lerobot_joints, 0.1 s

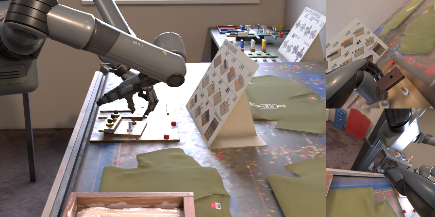R joints 59 117 -84 112 -40 84 54, 321 -350 191, -2 4 -100, -50 86 5, 28, tips 58 103 74, 33 143 96, 6 153 101, -22 145 97. L joints 112 46 -120 114 -128 32 -94, 473 10 82, 1 1 -100, -86 51 0, 31, tips 16 -22 123, 26 -70 124, 6 -69 124, -14 -42 56. Torso joints 694. Base. Camera -84 -1615 657, 35 88 -32, 93 -37 0
{"right_j1.pos": 59.5, "right_j2.pos": 116.9, "right_j3.pos": -83.7, "right_j4.pos": 112.3, "right_j5.pos": -39.9, "right_j6.pos": 83.5, "right_j7.pos": 54.5, "right_grip.pos": 29, "right_thumb_x.pos": 58.2, "right_thumb_y.pos": 103.2, "right_thumb_z.pos": 73.7, "right_index_x.pos": 33.3, "right_index_y.pos": 142.9, "right_index_z.pos": 96.4, "right_middle_x.pos": 5.6, "right_middle_y.pos": 153.2, "right_middle_z.pos": 101.1, "right_ring_x.pos": -21.9, "right_ring_y.pos": 144.7, "right_ring_z.pos": 96.9, "left_j1.pos": 112.0, "left_j2.pos": 46.0, "left_j3.pos": -119.9, "left_j4.pos": 114.3, "left_j5.pos": -127.7, "left_j6.pos": 32.3, "left_j7.pos": -93.6, "left_grip.pos": 32, "left_thumb_x.pos": 16.4, "left_thumb_y.pos": -22.0, "left_thumb_z.pos": 123.3, "left_index_x.pos": 25.6, "left_index_y.pos": -69.5, "left_index_z.pos": 124.0, "left_middle_x.pos": 5.6, "left_middle_y.pos": -69.2, "left_middle_z.pos": 124.2, "left_ring_x.pos": -13.5, "left_ring_y.pos": -42.2, "left_ring_z.pos": 56.3, "t1.pos": 694.5, "forward.pos": 0.0, "left.pos": 0.0, "turn_left.pos": 0.0}

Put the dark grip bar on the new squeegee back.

{"right_j1.pos": 59.5, "right_j2.pos": 116.8, "right_j3.pos": -83.7, "right_j4.pos": 112.2, "right_j5.pos": -40.0, "right_j6.pos": 83.5, "right_j7.pos": 54.4, "right_grip.pos": 30, "right_thumb_x.pos": 58.7, "right_thumb_y.pos": 103.1, "right_thumb_z.pos": 73.7, "right_index_x.pos": 33.3, "right_index_y.pos": 142.9, "right_index_z.pos": 96.4, "right_middle_x.pos": 5.6, "right_middle_y.pos": 154.1, "right_middle_z.pos": 101.0, "right_ring_x.pos": -21.8, "right_ring_y.pos": 144.6, "right_ring_z.pos": 97.0, "left_j1.pos": 111.5, "left_j2.pos": 48.6, "left_j3.pos": -119.2, "left_j4.pos": 118.9, "left_j5.pos": -130.1, "left_j6.pos": 35.5, "left_j7.pos": -90.4, "left_grip.pos": 17, "left_thumb_x.pos": 18.6, "left_thumb_y.pos": -39.3, "left_thumb_z.pos": 119.3, "left_index_x.pos": 24.7, "left_index_y.pos": -62.1, "left_index_z.pos": 122.3, "left_middle_x.pos": 5.6, "left_middle_y.pos": -60.4, "left_middle_z.pos": 121.4, "left_ring_x.pos": -13.4, "left_ring_y.pos": -42.3, "left_ring_z.pos": 56.2, "t1.pos": 694.5, "forward.pos": 0.0, "left.pos": 0.0, "turn_left.pos": 0.0}
